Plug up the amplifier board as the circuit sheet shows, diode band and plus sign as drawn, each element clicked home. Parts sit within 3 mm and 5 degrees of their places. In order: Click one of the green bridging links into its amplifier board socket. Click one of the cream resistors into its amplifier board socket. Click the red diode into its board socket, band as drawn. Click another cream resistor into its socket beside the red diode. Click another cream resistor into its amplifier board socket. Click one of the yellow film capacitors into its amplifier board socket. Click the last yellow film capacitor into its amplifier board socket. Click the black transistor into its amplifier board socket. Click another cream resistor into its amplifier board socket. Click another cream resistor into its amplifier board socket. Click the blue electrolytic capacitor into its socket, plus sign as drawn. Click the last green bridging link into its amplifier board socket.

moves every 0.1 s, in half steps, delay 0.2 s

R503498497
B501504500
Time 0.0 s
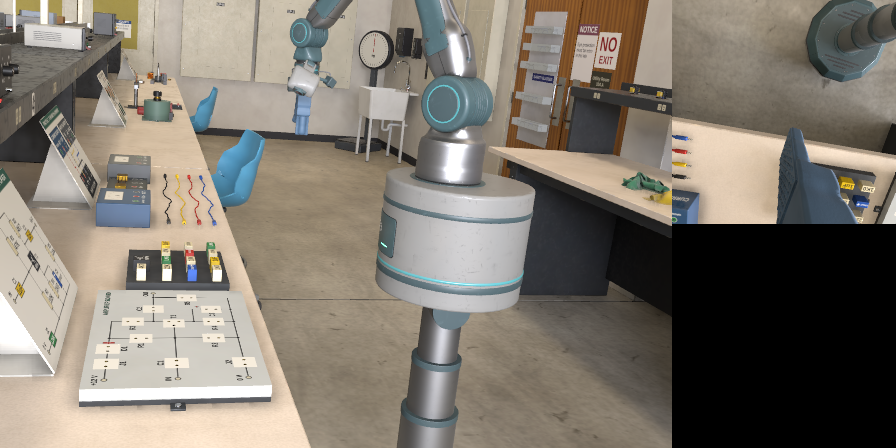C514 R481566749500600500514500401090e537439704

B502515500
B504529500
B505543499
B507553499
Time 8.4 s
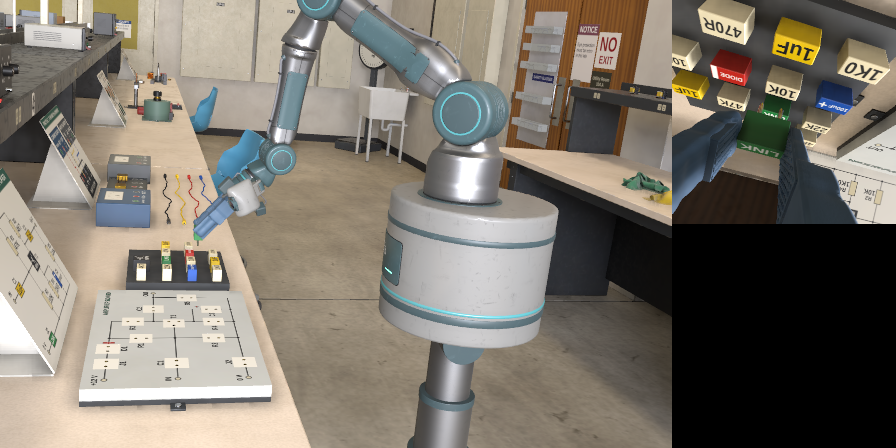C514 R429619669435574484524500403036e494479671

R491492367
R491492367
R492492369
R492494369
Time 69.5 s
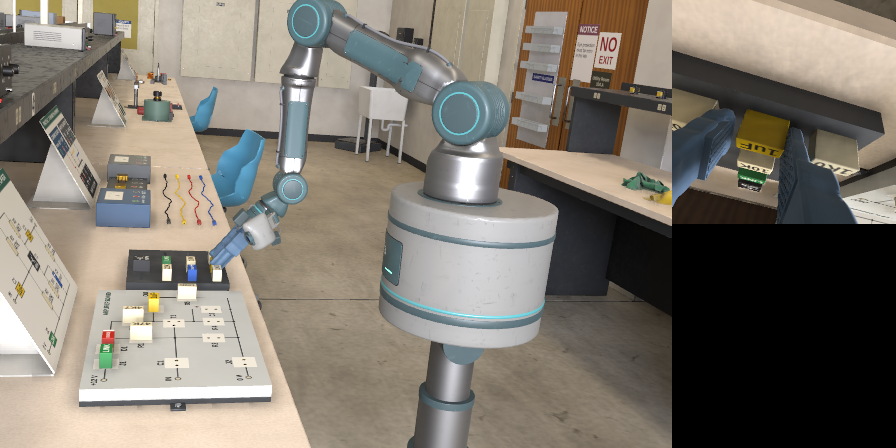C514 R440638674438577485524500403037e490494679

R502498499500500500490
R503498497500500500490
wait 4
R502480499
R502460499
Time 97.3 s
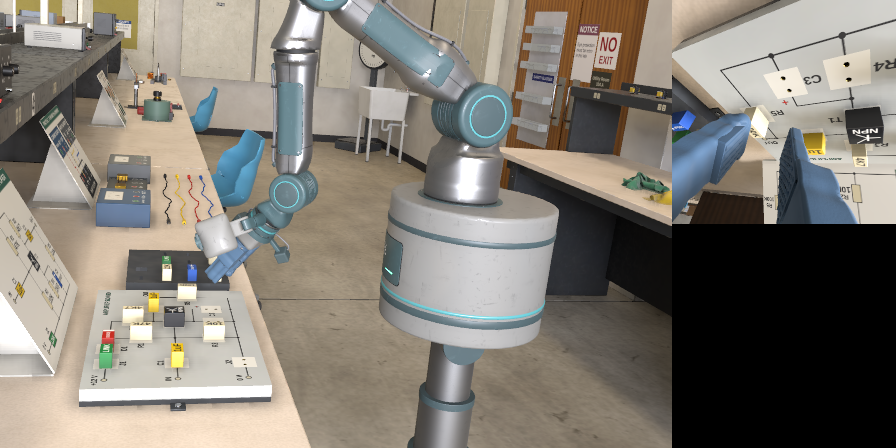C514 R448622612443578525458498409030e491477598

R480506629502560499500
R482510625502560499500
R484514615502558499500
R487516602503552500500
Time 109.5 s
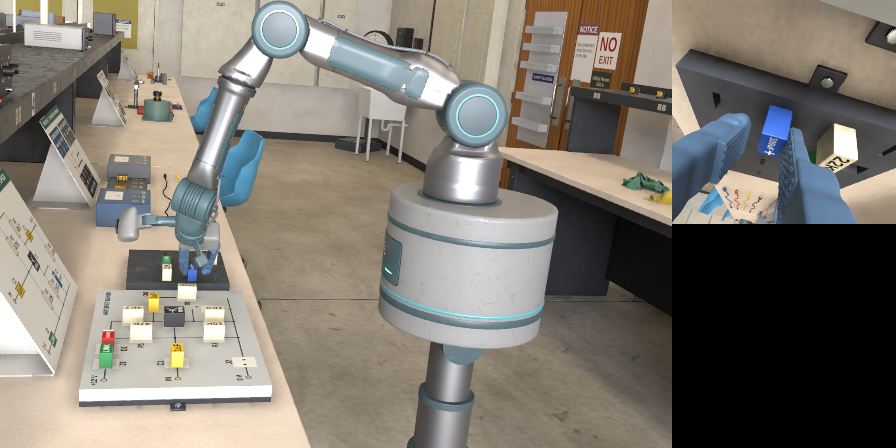C514 R427638660485578561403500476030e474500623

hold
R503498500500500500470
hold
hold
hold
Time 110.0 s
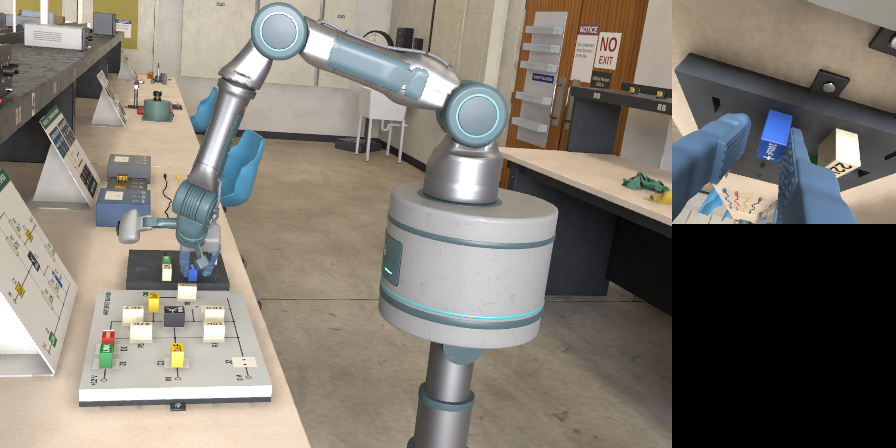C514 R427638660485578561403500476030e474500623

hold
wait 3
R504496499
hold
hold
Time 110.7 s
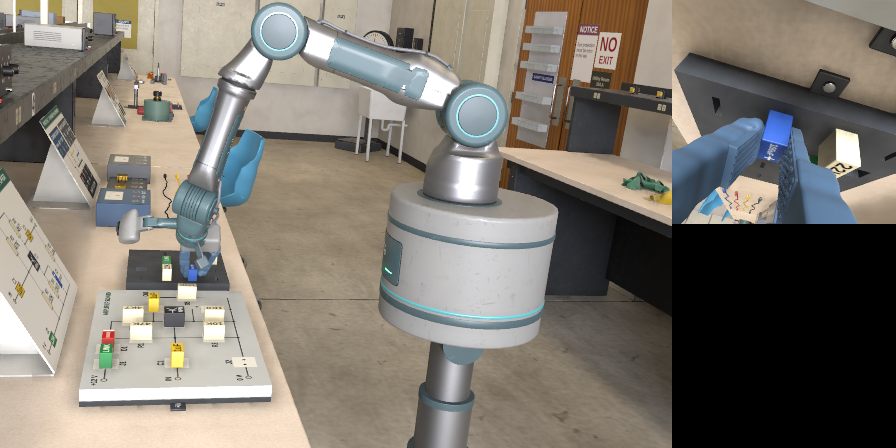C514 R427638660485578561403500476018e474500623

hold
R503480500
R503460500
R503442500
R505436496500498500500
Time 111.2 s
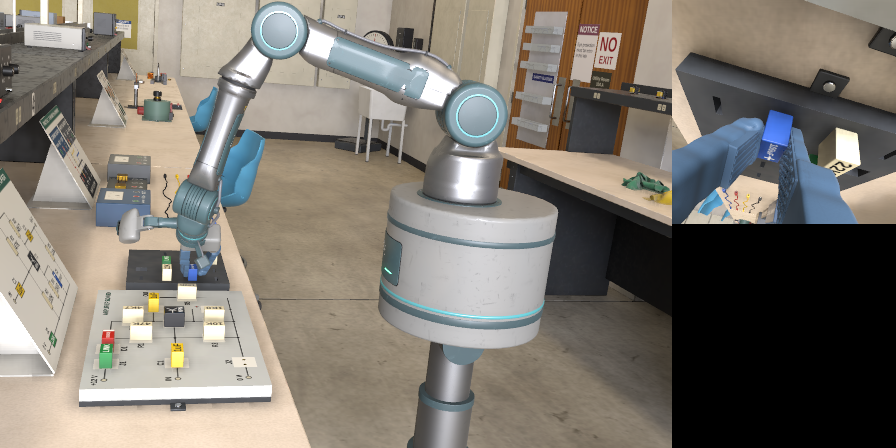C514 R427637660484578561403500476018e475499623

R508440478500480500500
R517450457500458500500
R525466440500446500500
R529478432500442500500
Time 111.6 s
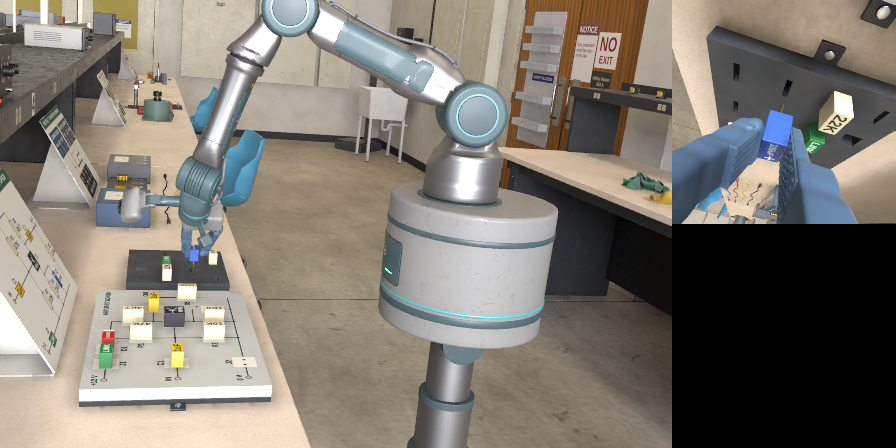C514 R428625659481578560405500470018e479488623

R529486429500442500500
R531490428499442498500
R534494425499440498500
R534496425499440498500
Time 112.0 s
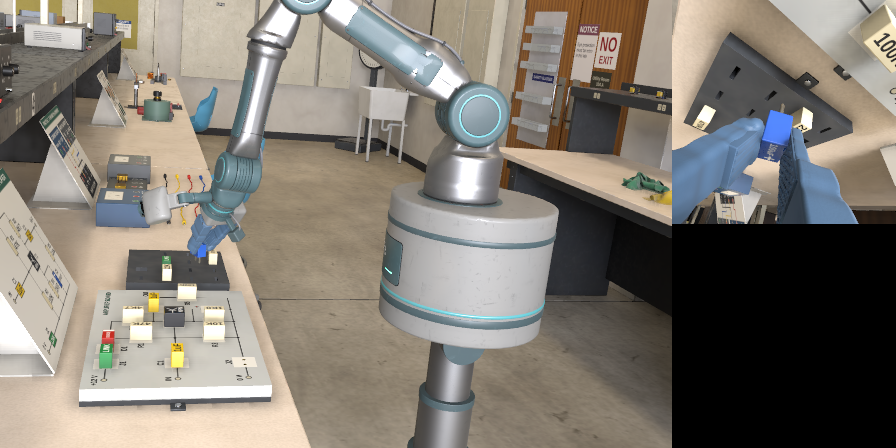C514 R433620645458577547425500434018e485478618

R532500426499440498500
R532504429497440500500
R533506431497440500500
R533510431497440500500
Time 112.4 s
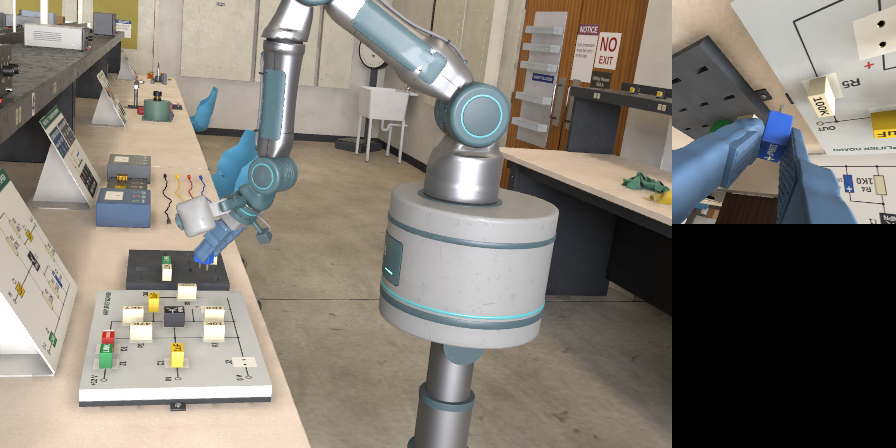C514 R440619629442578525461500408018e488474615

R530516433498440501500
R528524440500442500500
R520534462499458498500
R512536483497476500500
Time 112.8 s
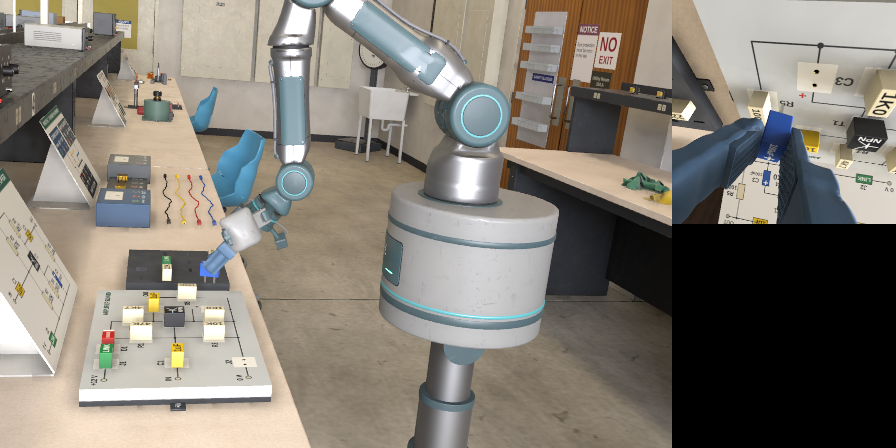C514 R447621613437578498504500400018e486476615

R502524496498490501500
R500508500500496500500
hold
hold
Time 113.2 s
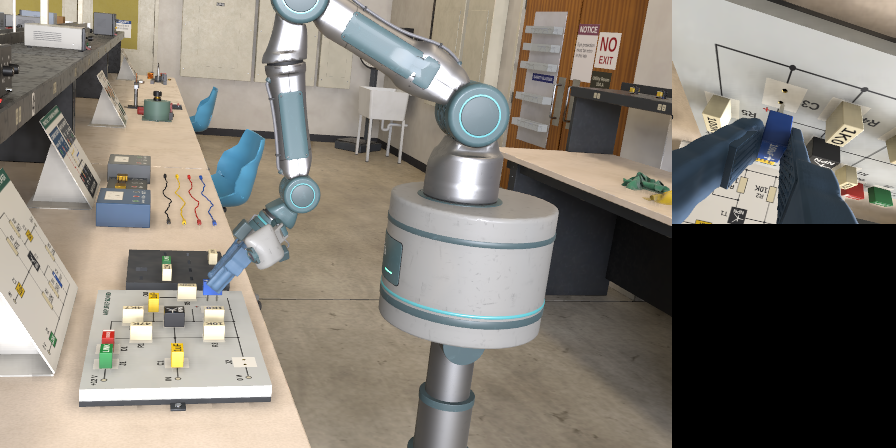C514 R449628608439578484525499403018e482483618

hold
hold
R501498502
R501498502
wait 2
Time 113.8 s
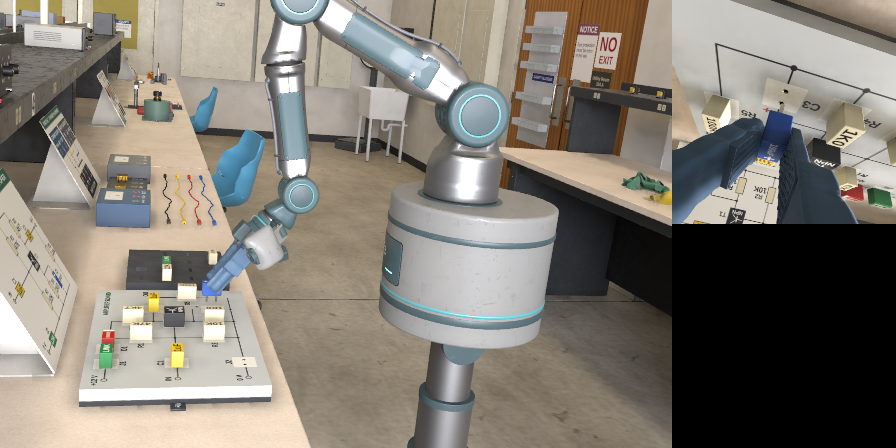C514 R449628608440578484525499403018e482483618

R503510500498500501500
R504520502498502501500
R503522503498502501500
R501518502
R503520500
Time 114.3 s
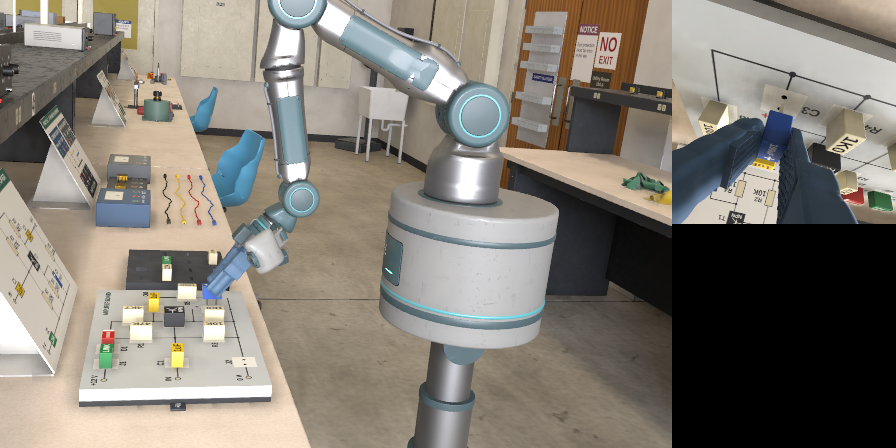C514 R449631608439578483525498403018e480486619

R503522500
R501524502
R501522502
R501520502
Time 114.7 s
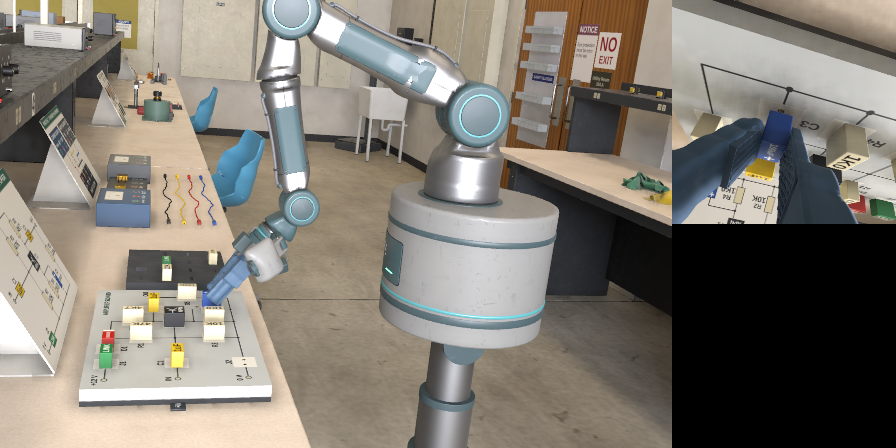C514 R449635608439577483525498403018e478491618

hold
hold
R501504502
R501498502499502498511
hold
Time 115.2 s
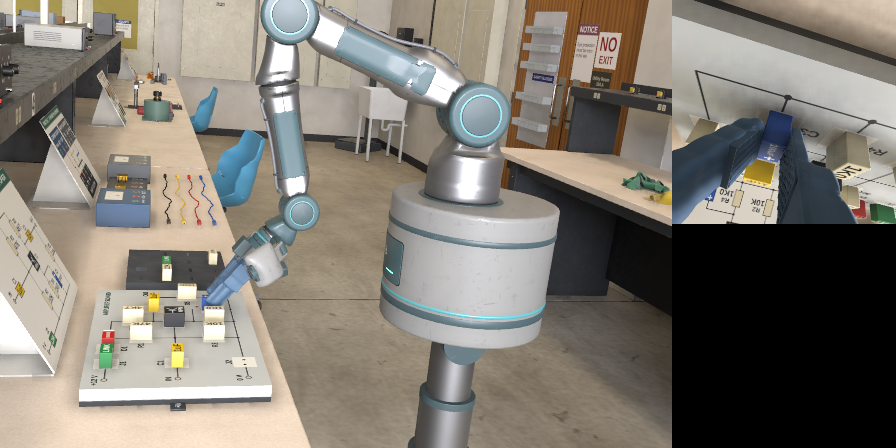C514 R449636608439577483525499403018e477493618

hold
hold
R501494502
R503480500
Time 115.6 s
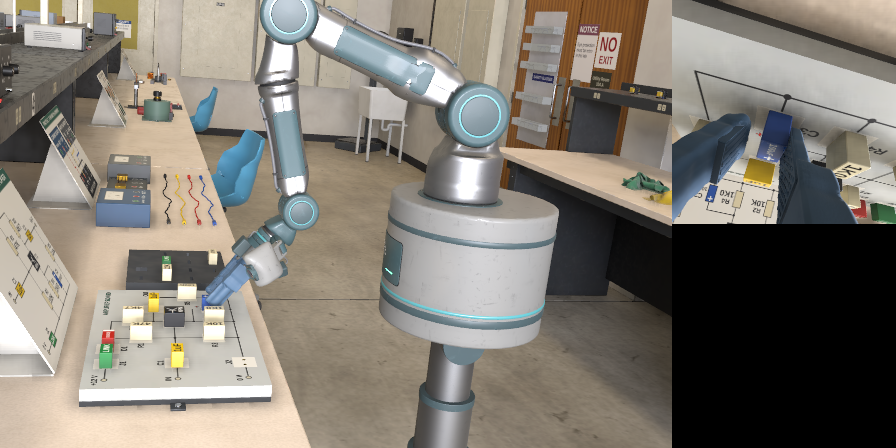C514 R449636608439577483524498403030e478492618

R503462497500500500500
R503444497
R500438503
R486450524
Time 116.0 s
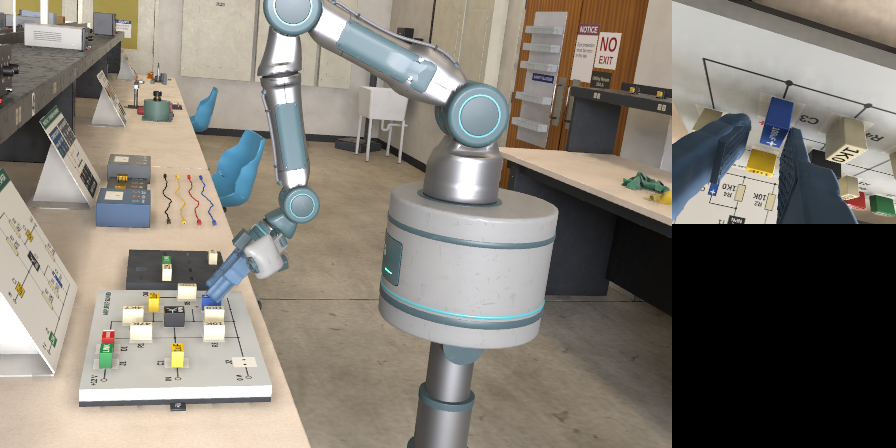C514 R449633608439577483524498403030e479488618

R470470548500500500514
R455486574
R445490590501500502500
R443494600
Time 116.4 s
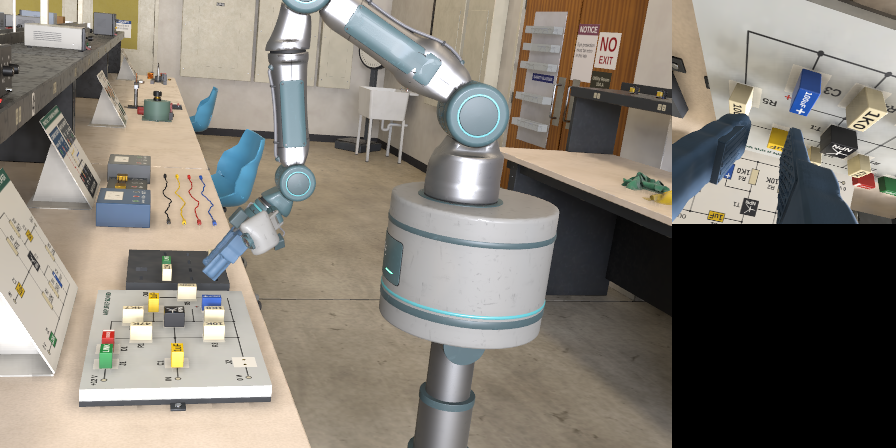C514 R446623613439578483524498403030e484478624

R441496601
R440500602
R438502601503502500500
R440506600
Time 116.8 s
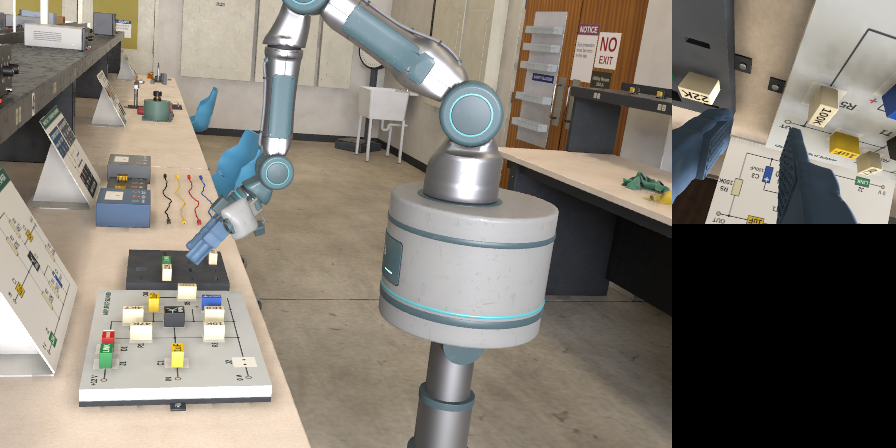C514 R434622633439577483525498403044e485478643

R442510596
R448514585
R455516571
R470520548
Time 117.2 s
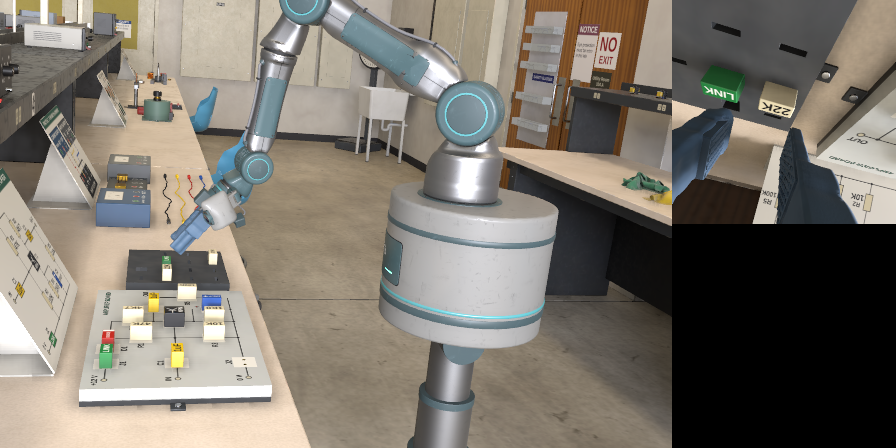C514 R419625657439577484524499403044e486483657

R483520530503502500500
R493512511
hold
hold
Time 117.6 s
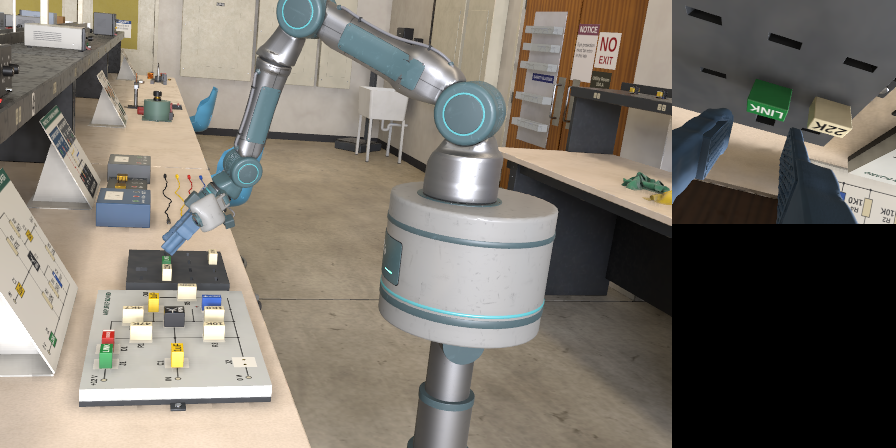C514 R413629666439578485524500403044e485490664

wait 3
R503496497
R505496496
hold
hold
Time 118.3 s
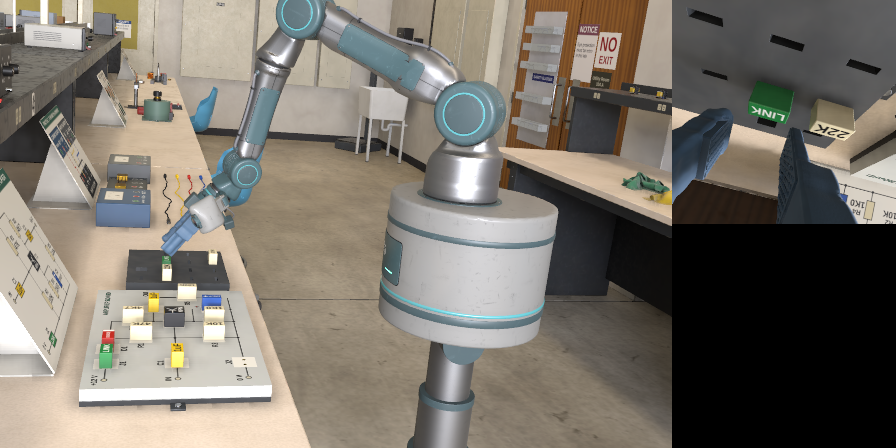C514 R413629666439578485524500403044e484490664

hold
R502506499500500503500
R502518499
R503528500
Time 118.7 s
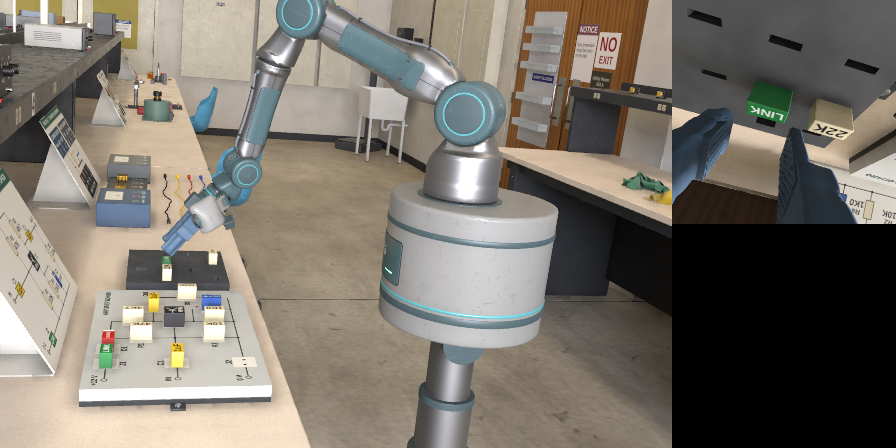C514 R413629666439577485524500403044e484490664

R503532500
R501528502
R501520502
R501508502
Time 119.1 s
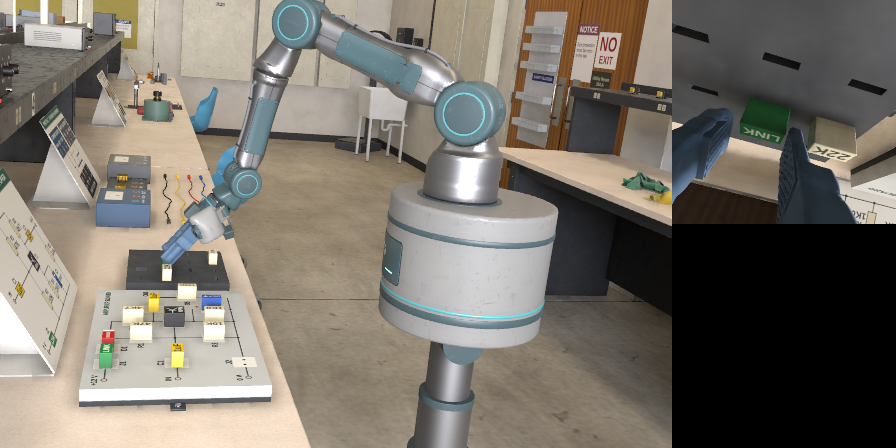C514 R413636667438577485524500403044e483496665

hold
hold
R503498497500500500460
R503498497500500500460
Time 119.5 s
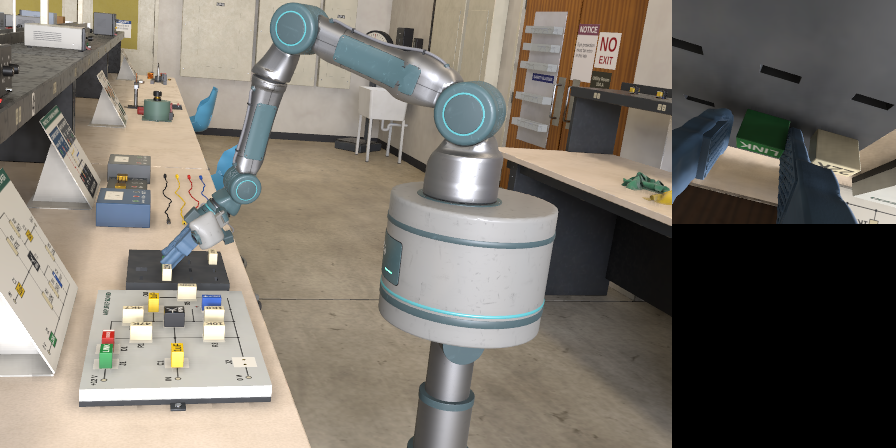C514 R412638667438577485524500403044e482498666

R503498497500500500460
R502496499500500500490
R502496499500500500490
R502496499500500500490
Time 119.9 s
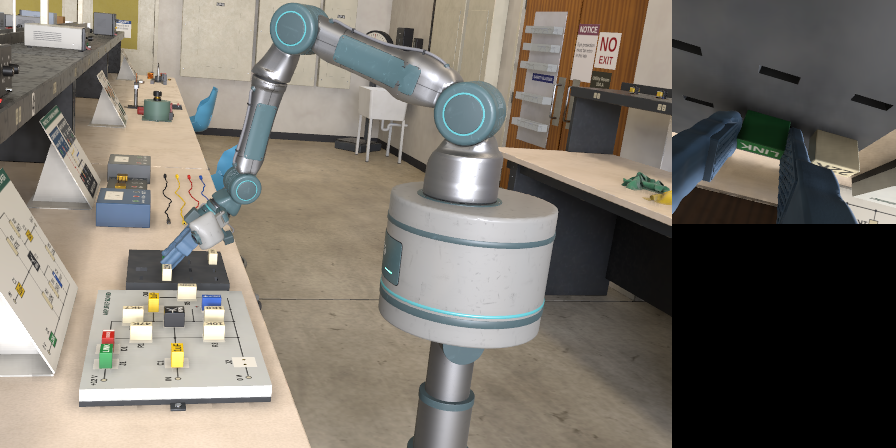C514 R413638667438577485524500403036e482499666

hold
hold
R503498497
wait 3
R502480499
R502460499
R504442499
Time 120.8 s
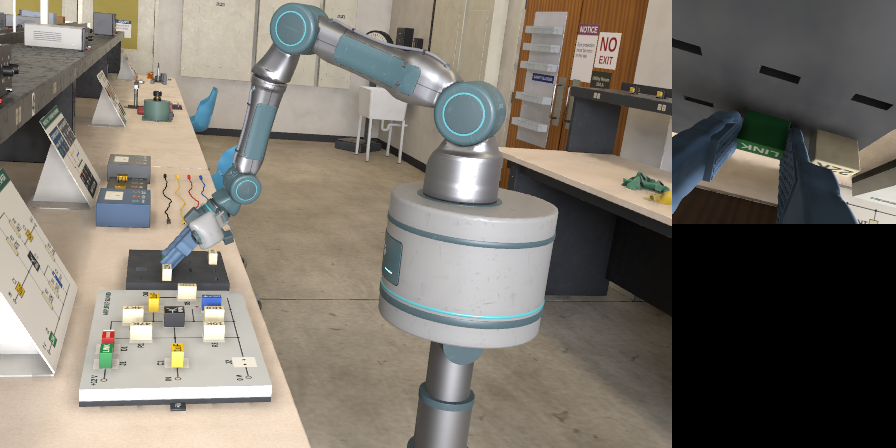C514 R412638667438577485524500403036e482499666

R506436495
R515444472
R529458442
R543470412
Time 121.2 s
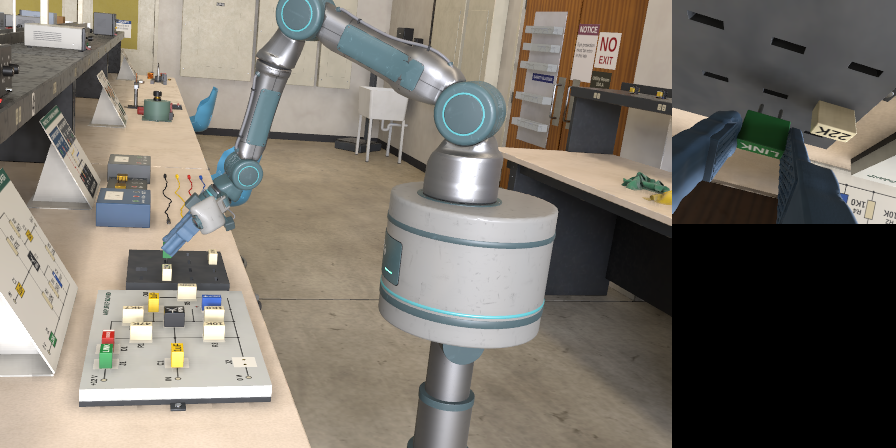C514 R413628667438577485523500403036e485489664

R555476391
R562484381
R564488377
R562490378
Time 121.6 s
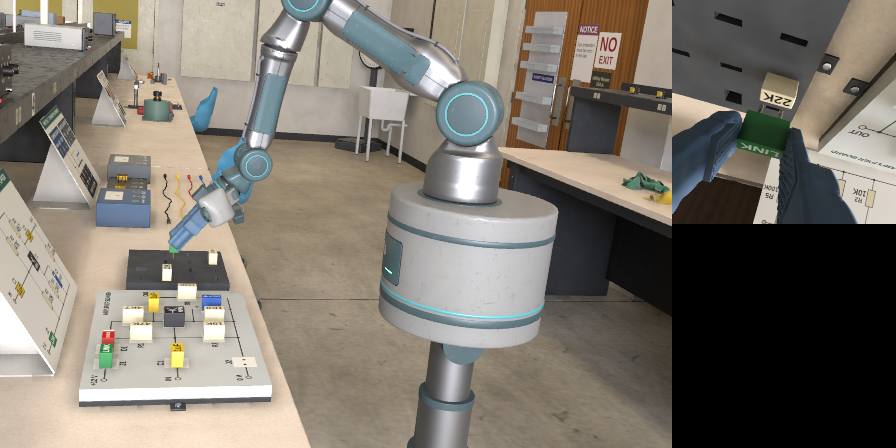C514 R421621650438577485523500403036e486480653

R562492378
R563494379
R565496378
R564498377
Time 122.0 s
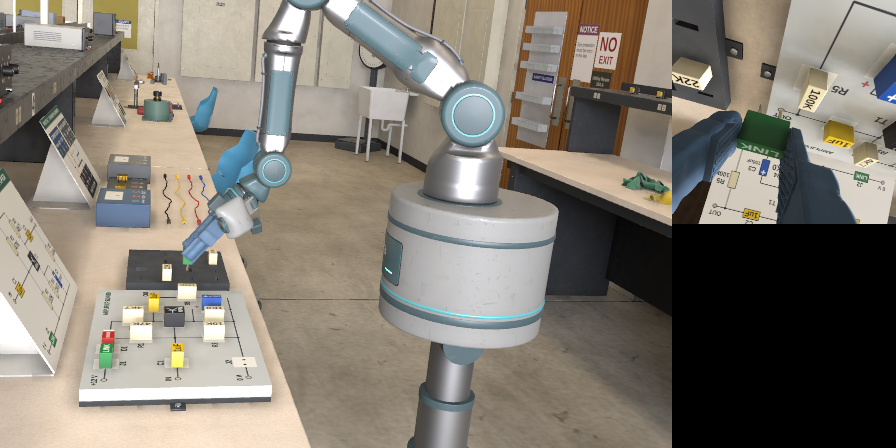C514 R434619625438577486523500403036e486475634

R564498377
R563500379
R563502379
R563504379
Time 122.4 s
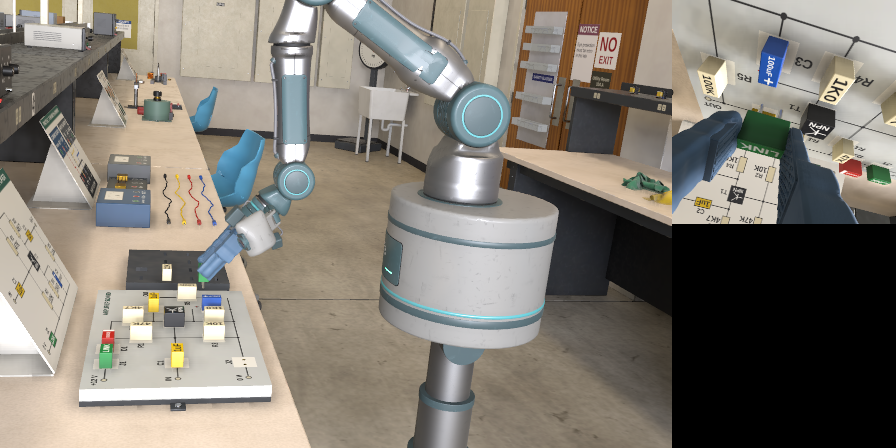C514 R447619599438577486523500403036e489475609

R562504381499498498500
R563508382
R561510386
R555514397
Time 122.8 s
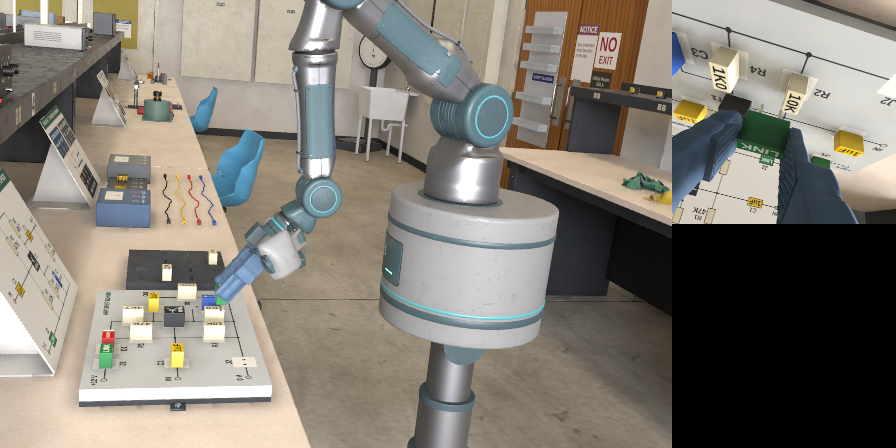C514 R460620573438577485523500403036e500476582

R546518415
R530528446
R515530474
R503520495
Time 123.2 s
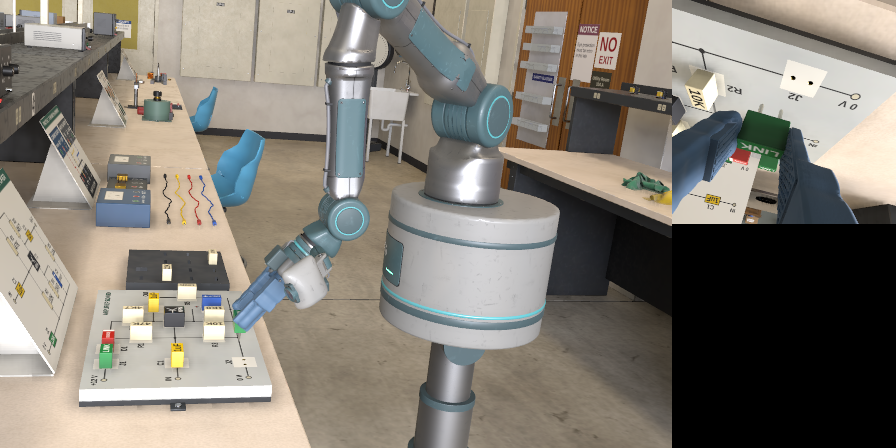C514 R472624550438577485523500403036e514479563

R501504502
hold
hold
hold
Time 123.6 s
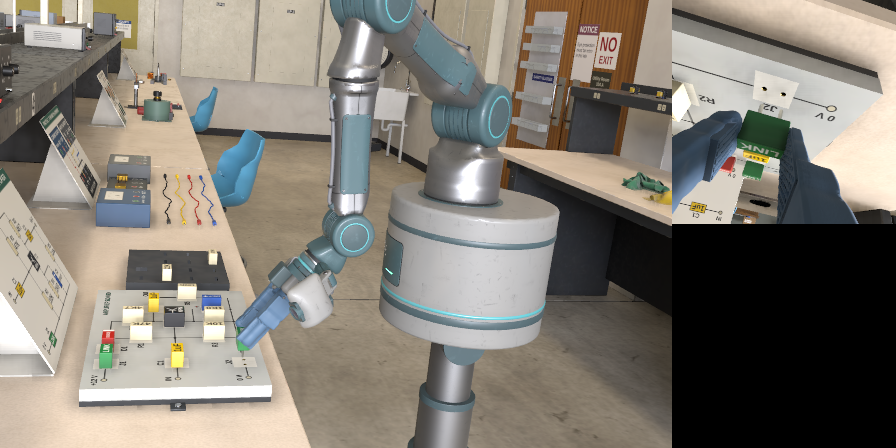C514 R473629547439577485524500403036e515484559

hold
R501498504
R501498507
hold
hold
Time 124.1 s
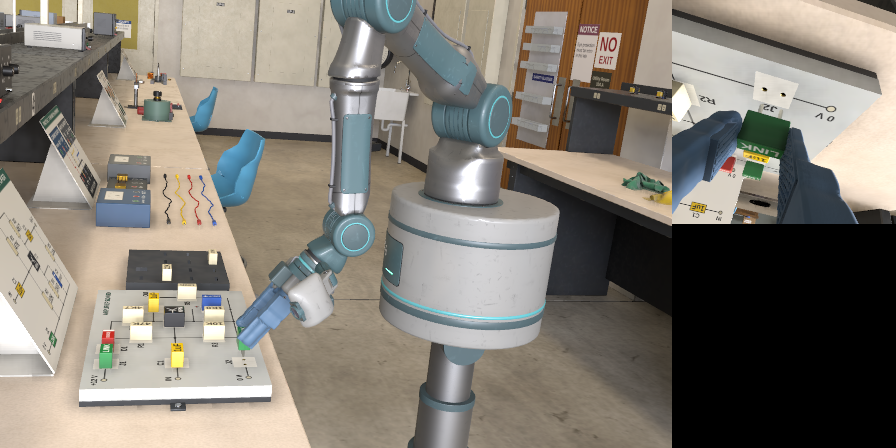C514 R474628547439577485524500403036e515484559

hold
R506502501
R510508502
R508510504
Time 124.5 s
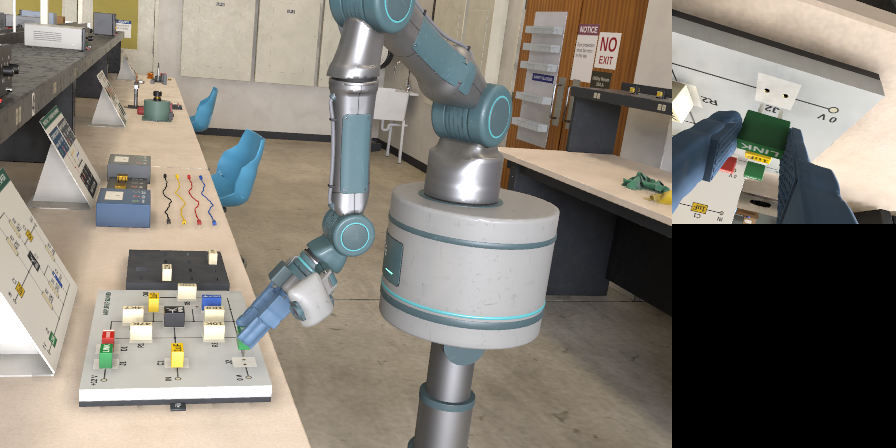C514 R474629547439577485524500403036e514484559

R503510503
R500512503
R503516503
R503518503
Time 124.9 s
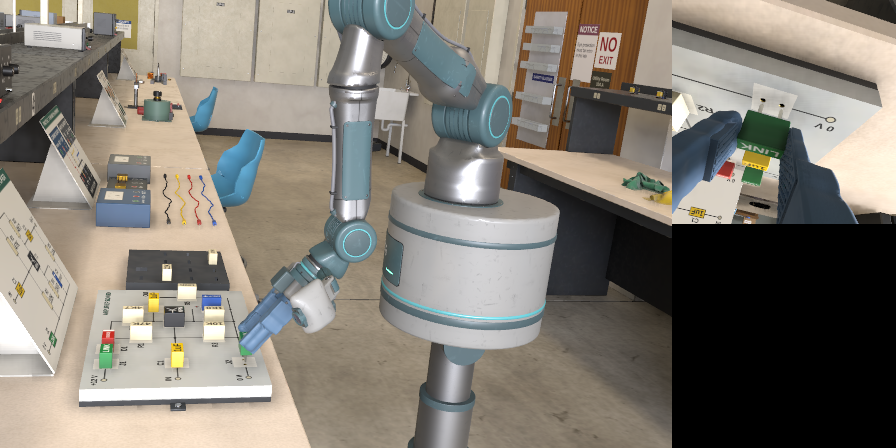C514 R474631547439577485524500403036e514486558

R501520502
R501522502500500500500
R501520502
R501518502
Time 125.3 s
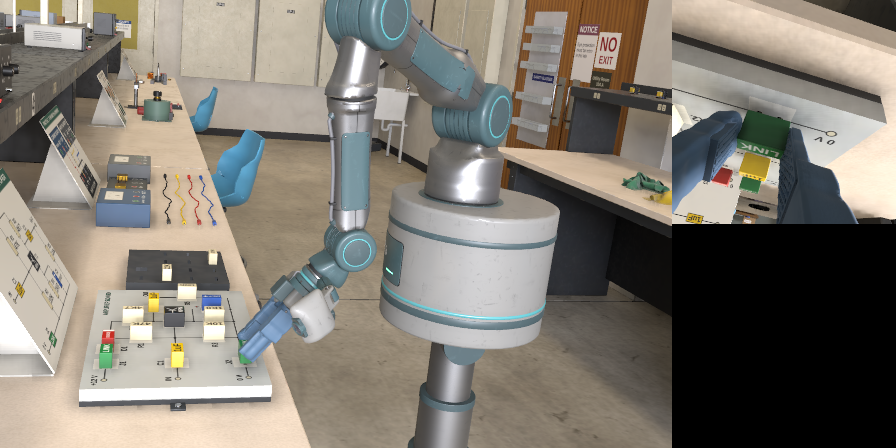C514 R475635548438577485524500403036e513490556

hold
hold
R501504502
R501498502499500498510
R501496502499500498507
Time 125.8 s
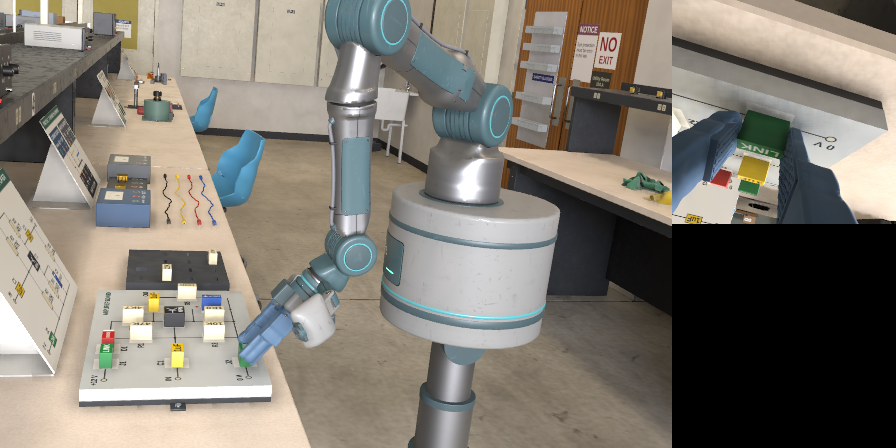C514 R475636548438577485524500403036e513492555

hold
hold
R503494503
R501480502
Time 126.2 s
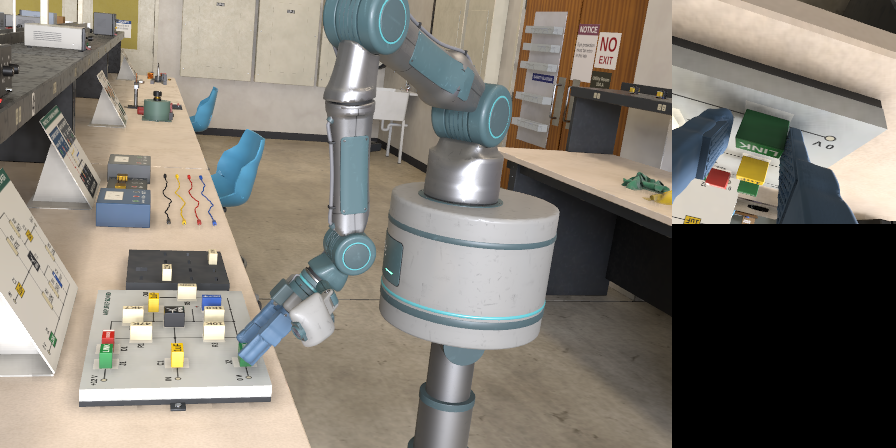C514 R475636547438577484524500403044e513492556

R502462499
R502444499
R506432501500500500526
R515422506
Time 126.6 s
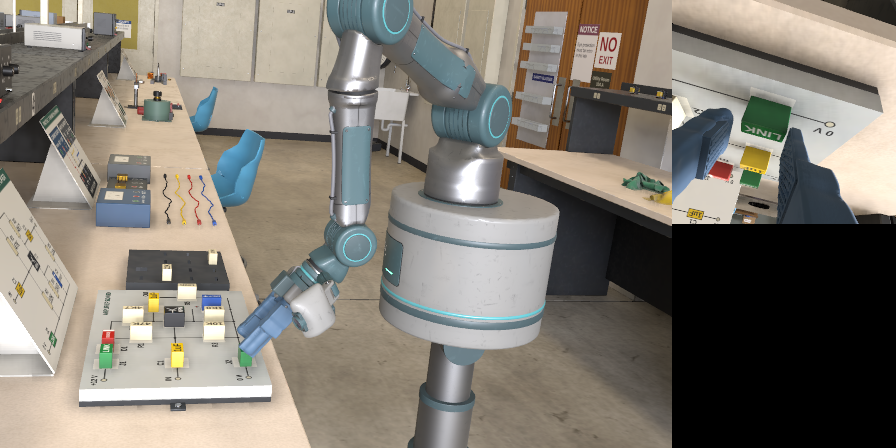C514 R475631547438577484524500403044e514488557

R525416508
R529416507
R528424508
R519442507
